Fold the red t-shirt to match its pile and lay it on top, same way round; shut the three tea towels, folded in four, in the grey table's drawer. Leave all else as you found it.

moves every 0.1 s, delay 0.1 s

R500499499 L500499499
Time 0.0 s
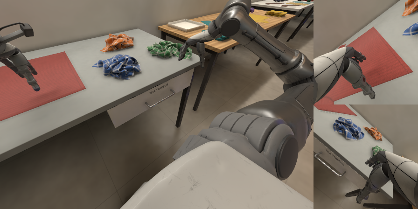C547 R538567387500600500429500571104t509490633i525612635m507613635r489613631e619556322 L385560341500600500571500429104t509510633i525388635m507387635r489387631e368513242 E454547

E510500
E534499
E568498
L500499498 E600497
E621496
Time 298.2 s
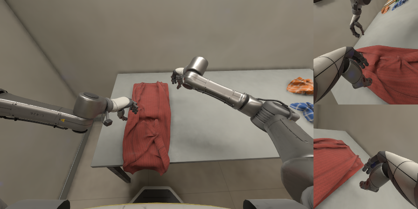C549 R527618399497600509466490593033t515526634i525575635m507575635r489575631e603586312 L461622343510599511432514428041t514478634i525421635m506421635r489420631e360541299 E500549

B437500500
B442500500
B450500500
B459500500
B471500500
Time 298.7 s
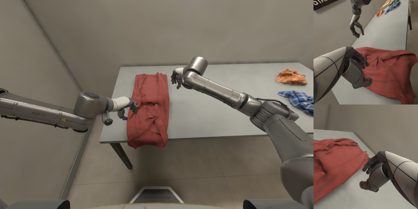C548 R527618400497599509466490593033t515526634i525575635m507575635r489575631e602587314 L461622344510599511433515428041t514478634i525421635m506421635r489420631e361541301 E500549

B485500500
hold
hold
hold
hold
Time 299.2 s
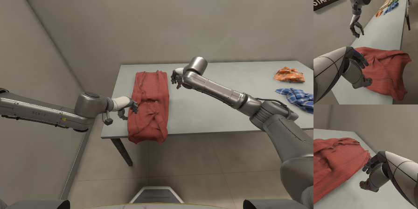C549 R527619400497600509466491594033t515526634i525575635m507575635r489575631e602586311 L461623343510599510432514428041t514478634i525421635m506421635r489420631e361541299 E500549

hold
hold
hold
R500500498i500501500m500501500r500501500 L500500500i500499500r500499500
R497499488502501501500t499496500i500504500m500504500r500505500 L500499497502498499500t500502500i500498500m500498500r500498500
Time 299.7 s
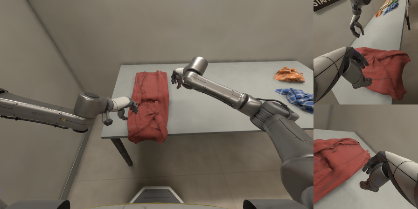C549 R527618399497600509466490594033t515526634i525575635m507575635r489575631e603587312 L461623343510599511433514428041t514478634i525421635m506421635r489420631e361541299 E500549

R494499476505502501500t499494500i500506500m500506500r500506500 L499499494503496498500r500498500
R490501462508503502500r500505500 L497500491505493497500
R487502453509504502500 L496501489507491496500
R486504449510504503500 L495502488508491496500
R486506450510504503500 L496503488508491496500
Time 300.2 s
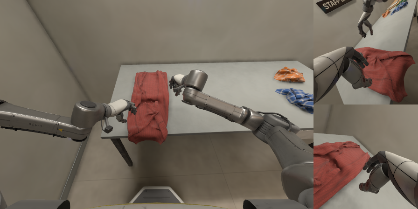C549 R522618381494597524472475593045t514520634i525581635m507581635r489582631e606599301 L459623340513597522443525422044t514480634i525419635m506419635r489418631e357550294 E500549

R486508452510504503500e497532473 L497504488508490495500
R487509453510504503500 L497505487507490495500
R488510453510504502500 L497505486507490496500
R489510454510504502500 L497506485508491496500
R489511456510504503500e490529466 L497507484508491496500e502529492
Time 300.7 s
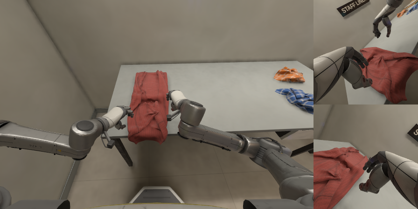C549 R515622357491590543481457588045t514520634i525581635m507581635r489582631e603617285 L457625334516591537460540418044t514480634i525419635m506419635r489418631e355565288 E500549

R490512457510504503500e491526465 L497507484508490496500
R491514458510503502500e492524464 L499509484509490496500
R492515459509503501500e493522462 L499512483510490497500
R492518460509503501500e494518461 L498515482511490498500
R493521462510503501500e496515461 L499518481512490498500
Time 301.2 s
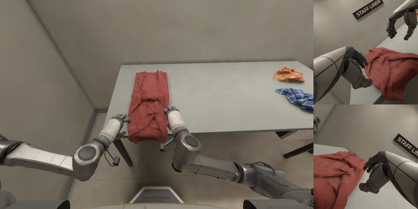C549 R510629336491580559488441580045t514520634i525581635m507581635r489582631e599630265 L456630327514583555478556420045t514480634i525419635m506419635r489418631e358584282 E500549

R493525463510503501500e498513462 L499523479512490498500
R494526465509502501500e499509467 L500524479512490498500
R495522471507501501500 L500520482510492498500
R497516479505501501500 L501515487507494499500
R499509489 L501508493
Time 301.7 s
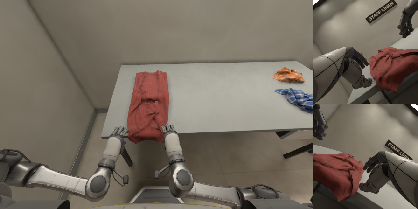C549 R507640321493570571493429570045t514520634i525581635m507581635r489582631e597634249 L455640318507570571493571430045t514480634i525419635m506419635r489418631e365603274 E500549

R500504497501500500500
hold
L500500500500500500500
hold
hold
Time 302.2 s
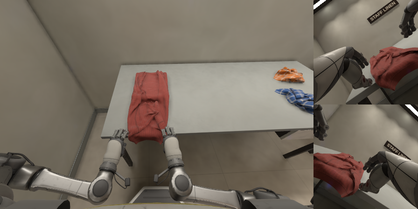C549 R507641321493570571493428569045t514520634i525581635m507581635r489582631e597634249 L455641318507570571493572431045t514480634i525419635m506419635r489418631e366604273 E500549

R501503495503500501500t500499500i500501500m500501500r500501500 L501503495503500500500t500502500i500498500m500498500r500498500
R502507492506500501500t499496500i500505500m500505500r500504500 L501507492506500500500t499505500i500495500m500495500r500495500
R503513489510500501500t499492500i500508500m500508500r500508500 L502511488510500499500t499508500i500492500m500492500r500492500
R504517487513500501500t499491500i500509500m500509500r500509500 L502515487513500499500t499509500i500491500m500491500r500491500
R504519488514500502500 L502518489514500499500e513517495
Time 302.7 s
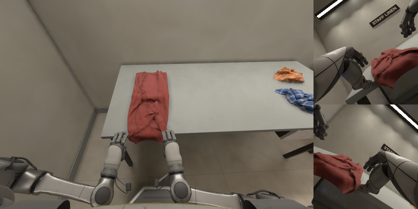C549 R508645317492559580494419559060t512513634i525589635m507589636r489590631e599634246 L455645314508559580494581441061t512487634i525411635m506410635r489410631e368609270 E500549

R503520492514500502500 L502520492514500498500
R502523496514500502500 L502522496514500498500e514519490
R502525499514500501500 L501523498514500499500e514520483
R501525502514500501500 L501523501514500499500e514520482
R501523504513500501500 L500521504513500499500e515518484
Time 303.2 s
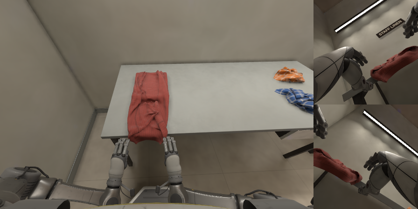C549 R509655315491538592496407538065t512510634i525592635m507592635r489592631e597635247 L456655313509538592496593462066t512490634i525408635m506408635r489407631e374617266 E500549

R500514508509500501500 L500514508509500499500
R500505513504500501500 L501505512504500500500
R499501519 L502500520
R498499524 L502499525
R498499524 L502499523
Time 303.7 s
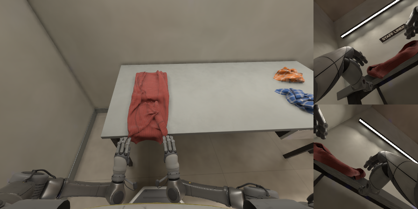C549 R508660324490527596498404526065t512510634i525592635m507592635r489592631e591636254 L456659322509527596497596473066t512490634i525408635m506408635r489407631e380622265 E500549

R498499518 L501499518
R499499509 L501499509
R500499502 L500499502
hold
hold
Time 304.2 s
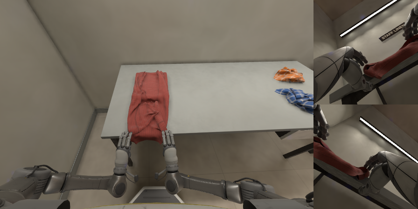C549 R508660329490527596498404527065t512510634i525592635m507592635r489592631e590636257 L456659327509527596497596473066t512490634i525408635m506408635r489407631e381622267 E500549

Rt501503500i500498500m500498500r500498500 L501498500t501497500i500502500m500502500r500502500
R500498500t501506500i500495500m500495500r500495500 Lt501493500i500505500m500505500r500505500
R500497500i500495500m500495500r500495500 L500497499i500505500m500505500
R500496500t501504500i500495500m500495500r500495500 L500497499t501495500i500505500m500505500r500505500
R500496499t501504500i500495500m500495500r500495500 L501497500t501496500i500505500m500505500r500505500
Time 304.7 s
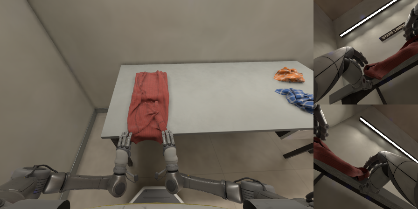C549 R507659330490527596498404527054t513516634i525586635m507586636r489587631e590636257 L456659327509527596497596473054t513484634i525413635m506413636r489413631e380621267 E500549

R501496499i500495500m500495500r500495500 L501497500i500505500m500505500r500505500
R501497499t501504500i500495500m500495500r500495500 L500496500t500497500i500505500m500505500r500505500
R500497500t501504500i500495500m500495500r500495500 Lt501497500i500505500m500505500r500505500
R500497500i500495500m500495500r500495500 L501497500t501497500i500505500m500505500r500505500
R500497500t501504500i500495500m500495500r500495500 L501497499t501496500i500505500m500505500r500505500
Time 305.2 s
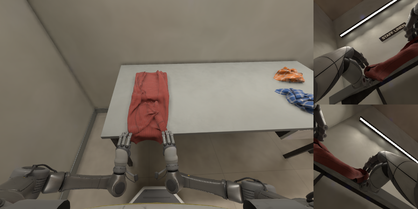C549 R507658330490527596498404527041t514521634i525579635m507579636r489579631e591636257 L456658327509527596497596473042t514479634i525421635m506421636r489420631e380621268 E500549

R500497500t501504500i500495500m500495500r500495500e501498505 L501497500i500505500m500505500r500505500
R500496499t501504500i500495500m500495500r500495500 L500497500t501496500i500505500m500505500r500505500
R500496500t501504500i500495500m500494500r500495500 L500496500i500505500m500505500r500505500
R500497500t501504500i500495500m500494500r500495500 Lt501497500i500505500m500505500r500505500
R500497500t501504500i500495500m500494500r500495500 L501497499t501496500i500505500m500505500r500505500
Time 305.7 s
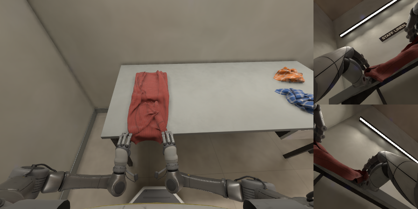C549 R507657330490527596498404527026t515528634i525570635m507569636r489570631e591635258 L457656327509527596497596473028t515474634i525430635m506430636r489429632e379621268 E500549

R501497499t501504500i500495500m500494500r500495500 L501497500i500505500m500506500r500505500
R501497499t501504500i500495500m500494500r500495500 L501496500t501496501i500505500m500506500r500505500
R500497500t501504500i500495500m500494500r500495500 Lt501496501i500505500m500506500r500506500
R500496500t501504500i500495500m500494499r500495500 L500497499t501495500i500505500m500506500r500506500
Rt501504500i500495500m500494499r500495500 L500497500t501494500i500506500m500506500r500506500
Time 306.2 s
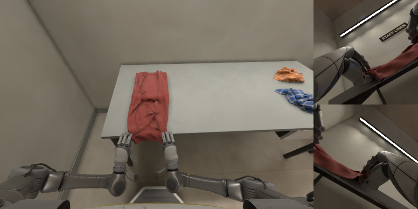C549 R507655330490527596498404527011t516534634i525562636m507560636r489562631e592635258 L457655328509527596497596473013t515468635i525438636m506439636r489438632e379620268 E500549

Rt501504500i500494500m500495500r500495500 Lt501494500i500506500m500506500r500506500
Rt501504500i500494500m500495500r500495500 Lt501494500i500506500m500506500r500506500
Rt501504500i500494499m500495500r500495500 Lt501494499i500506499m500506499r500506500
Rt501505501i499494499m500496500r500495500 Lt501493500i499507499m500506499r500505500
Rt501506500r500495500 Lt501496500i499504499m500503499
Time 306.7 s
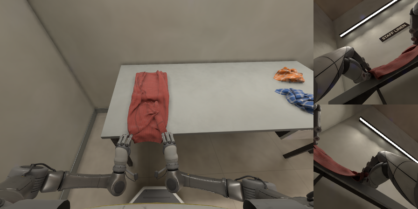C549 R507655330490527596498404527001t516537635i526555636m507554636r489554632e592635258 L457655328509527596497596473002t516463635i526445636m507445637r489447632e379620268 E500549

R500499500t501508499i499496499r500497500 Lt502486496i498508497m500506497
Rt501510497i499495498m499495497 Lt503475491i496513495m499510495
Rt502520493i497489496m499492496 Lt504469487i495516493m499512494
Rt503529489i496485494m499490495 Lt504470488
Rt504530488i495484493m499490495 Lt504469487
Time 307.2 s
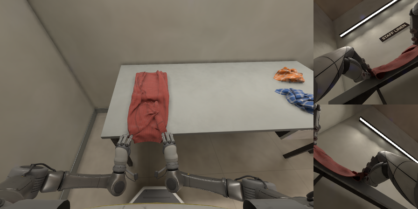C549 R507655330490527596498404527000t517539635i526554636m507554637r489551632e592635258 L457655328509527596497596473000t516462635i529449635m507444638r489449632e379620268 E500549

Rt504530488m499490494 Lt504469487i492513494
Rt503529488i497483493 Lt504469487
R501499499t503529488 Lt504469487
Rt503529488 Lt504469487
Rt503528488 Lt504469487
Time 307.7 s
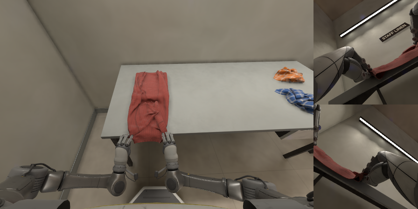C549 R507655330490527596498404527000t517540635i526553635m506553636r489551632e592635258 L457655328509527596497596473000t516462635i529449635m508444638r489449632e379620268 E500549

Rt503528488i495485493 Lt504469487
Rt503528488 Lt504469487
R500498499499500500500t503528488 L500497499499500500500t504469487
R500493500497500499500t503528488 L500493500497500500500t504469487
R500486500493500499500t503528488i500482492 L500488501494500501500t504469487
R500481501490500499500t503528488 L500482501490500501500t504469487e486486505
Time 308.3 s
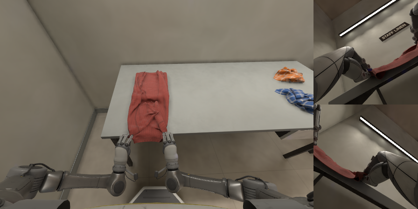C549 R507653331491530595497405530000t517541635i521556636m506553636r489551631e594634258 L457653328509530595497595470000t516462635i529449635m508444638r489449632e377618268 E500549

R500478502488500499500t503528488 L501479502488500501500t504469487
R501479503487500499500t503528488i495485493 L501479503487500501500t504469487
R501480504487500499500t503528488i494486494 L500480504487500501500t504469487
R500481506487500498500t503528488i495485493 L500481505487500501500t504469487
R499482507487500498500t503528488i497483493 L500482507487500501500t504469487
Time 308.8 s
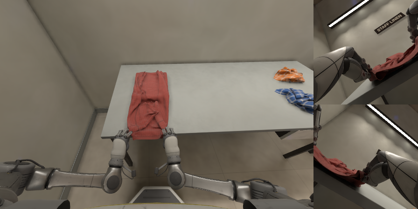C549 R507644332491552585495415552000t517541635i525554636m506553636r489551631e597633255 L457644330508552585495586448000t516462635i528449635m508444638r489449632e369610270 E500549

R500483509488500499500t503528488i494485493e498500507 L500484509487500501500t504469487
R500485509489500499500t503528488i492488494e497499509 L500486509489500501500t504469487
R500489507491500499500t503528488e496500508 L500488507491500501500t504469487
R499493504494500499500t503527489i494486494 L500492504494500501500t504469487
R500496501497500500500t503528488i499482492 Lt504469487
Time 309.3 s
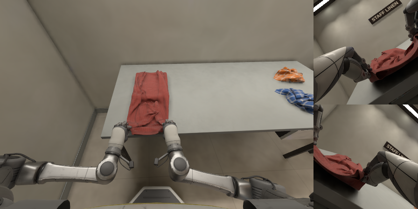C549 R507638336492568573493427567000t517541635i521556636m506553636r489551631e596633258 L457638333507568573494574433000t516462635i528449635m508445638r489449632e366605273 E500549

Rt503528488 L500498500t504469487
Rt503528488 L501499499500500500500t504469487
Rt503528488i493487494 Lt504469487
Rt503527489 Lt504469487
Rt503527489 Lt504469487
Rt503527488 Lt504469487
Rt503527488 Lt504469487
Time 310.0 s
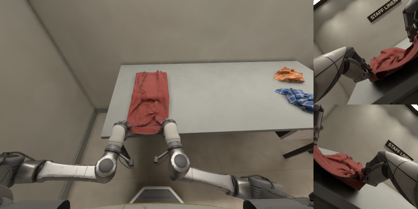C549 R507637337492570571493428569000t517541635i529552635m506554636r489551631e596633259 L457637334507570572494572431000t516462635i528449635m508445638r489449632e366605273 E500549

R501496502498500500500t503527488 L500496503498500500500t504469487
R501491506495500499500t503527488 L499491508495500501500t504469487e497489511
R502485513491500499500t503527489 L498485516491500501500t504469487
R502481519487500499500t503527489 L498481523487500501500t504469487
R502480523485500498500t503527489 L498480527485500501500t504469487
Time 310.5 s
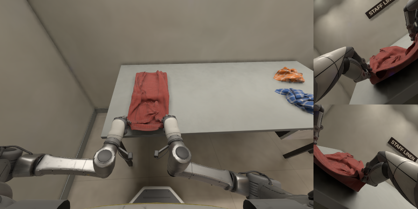C549 R508632342493578562492438578000t517541635i529552635m506554636r489551631e594632265 L456632341506578562493562422000t516462635i528449635m508445637r489449632e365598279 E500549

R502481524485500498500t503527488e487491538 L498480529484500502500t504469487e497469528
R501483526486500498500t503527488e488488539 L499482530486500502500t504469487e499468529
R501485528488500498500t503527488e488487537 L500484530488500501500t504469487e501471526
R500486530490500499500t503527489e488486535 L500486531490500501500t504469487e503474523
R500488532491501499500t503527489e489485534 L500488532491500501500t504469487e504476522
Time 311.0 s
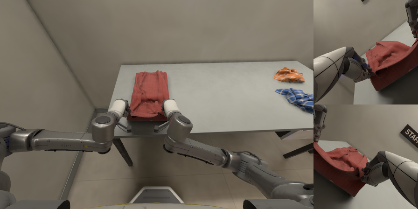C549 R508626354495590542490457590000t517542635i529552635m506554636r489551631e589628280 L455625354504590543491543410000t516462635i528449635m508445637r489449632e364586290 E500549

R500490534491501499500t503527489 L500490534491500501500t504469487e506477522
R500491535491500499500t503527488 L500491534491500501500t504469487e507478521
R500492535493500499500t503527488 L501492534492500501500t504469487e509481520
R501494534495500500500t503527488 L501493533494500500500t504469487e510484518
R502495533495500500500t503527488 L501495533495500500500t504469487e511487517
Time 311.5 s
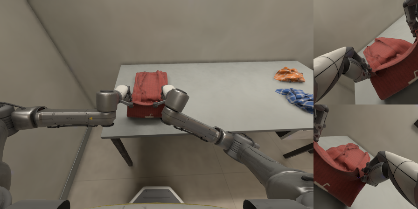C549 R508621374497596526490474596000t517542635i529552635m506554636r489551631e582617298 L455621374503596526491526404000t516462635i528449635m508445637r489449632e369572303 E500549

R502496533495500500500t503527488 L501495533496500500500t504469487e513489517
R501497530497500499500t503527489 L501496529496500501500t504469487
R501498523498500499500t503527489 L500497522497500501500t504469487
R501498513499500500500t503527488 L500498513t504469487
Rt503527488 Lt504469487
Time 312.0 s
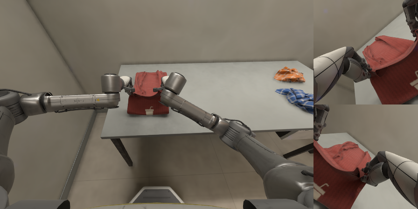C549 R508621387498598519490481598000t517542635i529552635m506554636r489551631e579611306 L455621387502598519490520402000t516462635i528449635m508445637r489449632e373568309 E500549

Rt503527488 Lt504469487
Rt503527488 Lt504469487
Rt503527489 Lt504469487
Rt503527489 Lt504469487
Rt503527488 Lt504469487
R502500499t503527488 Lt504469487
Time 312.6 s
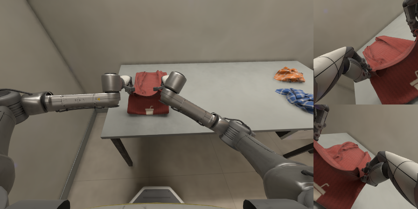C549 R508621388498598520490480597000t517542635i529552635m506554636r489551631e579611306 L455621388502598520490520403000t516462635i528449635m508445637r489449632e373568309 E500549

Rt503527488 Lt504469487
Rt503527488 Lt504469487
Rt503527488 Lt504469487
Rt503527489 Lt504469487
Rt503527489 Lt504469487
Rt503527488 Lt504469487
Rt503527488 Lt504469487
Rt503527488 Lt504469487
Rt503527488 Lt504469487
Rt503527489 Lt504469487 B504500500
Rt503527489 Lt504469487 B511500500
Rt503527488 Lt504469487 B520500501
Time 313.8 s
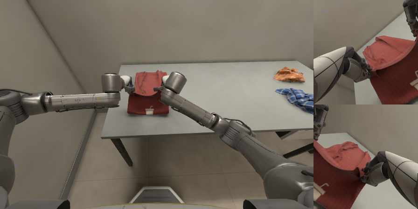C549 R508620388498598520490480597000t517542635i529552635m506554636r489551631e579611308 L455620388502598520490520403000t516462635i528449635m508445637r489449632e374568311 E500549

Rt503527488 Lt504469487 B529500501
Rt503527488 Lt504469487 B537500501
Rt503527488 Lt504469487 B543500501
Rt503527488 Lt504469487 B547500501
Rt503527489 Lt504469487 B550500501
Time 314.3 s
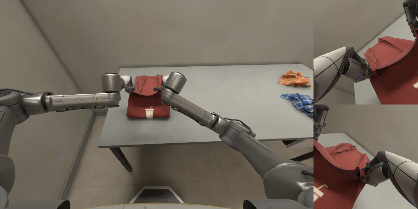C549 R508621388498598520490480597000t517542635i529552635m506554636r489551631e579611309 L455621388502598520490520403000t516462635i528449635m508445637r489449632e374568312 E500549

Rt503527489 Lt504469487 B552500502
Rt503527488 Lt504469487 B551500502
Rt503527488 Lt504469487 B549500501
Rt503527488 Lt504469487 B545500501
Rt503527488 Lt504469487 B541500501
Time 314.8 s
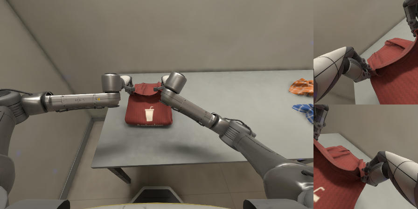C549 R508621387498598520490480597000t517542635i529552635m506554636r489551631e579611306 L455621387502598520490520402000t516462635i528449635m508445637r489449632e374568309 E500549

Rt503527489 Lt504469487 B534500501
Rt503527489 Lt504469487 B526500501
Rt503527488 Lt504469487 B517500501
Rt503527488 Lt504469487 B508500500
Rt503527488 Lt504469487
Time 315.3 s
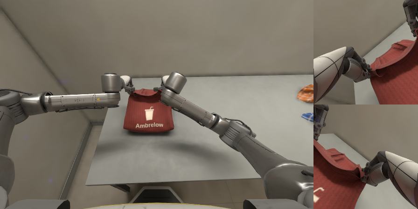C549 R508621387498598520490480598000t517542635i529552635m506554636r489551631e580611305 L455621387502598520490520402000t516462635i528449635m508445637r489449632e373568308 E500549

Rt503527488 L501498498t504469487
Rt503527488 Lt504469487
Rt503527489 Lt504469487
Rt503527489 Lt504469487
Rt503527488 Lt504469487
